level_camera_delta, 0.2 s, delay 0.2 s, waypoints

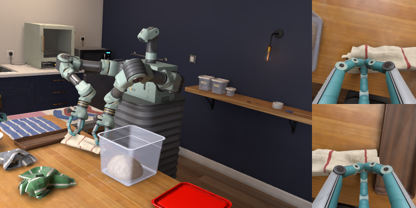R -392 626 1612, -21 92 -32, -47 19 86, 1, tips 0 -9 144, 8 2 143, -8 4 144. L -233 625 1506, -20 92 -32, -98 -19 8, 2, tips 0 10 145, 8 -4 144, -8 -4 144. Base. Camera 1579, 2 25 97, 100 -9 0

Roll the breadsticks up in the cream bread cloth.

R505512507496500502499t500505498i491497495m509495495 L505513507495500504498t500493497i491504495m509505495 B500500500
